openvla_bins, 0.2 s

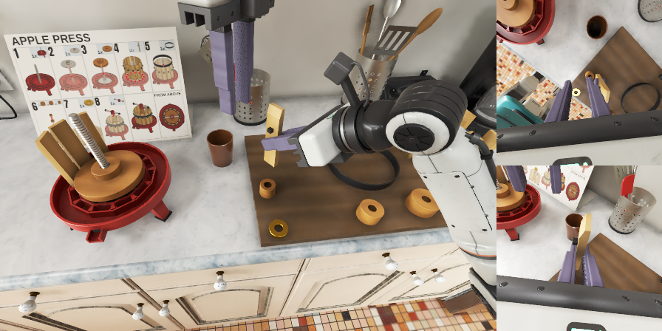R 48 -48 463, -54 1 84, 73 -49 47, 11. L -20 -106 372, 0 69 72, 57 -59 57, 30. Base. Head 1 46. Camera 456, 0 -69 -72

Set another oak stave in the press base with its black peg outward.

110 128 126 128 123 122 0 148 122 134 128 141 143 69 128 128 128 128 128
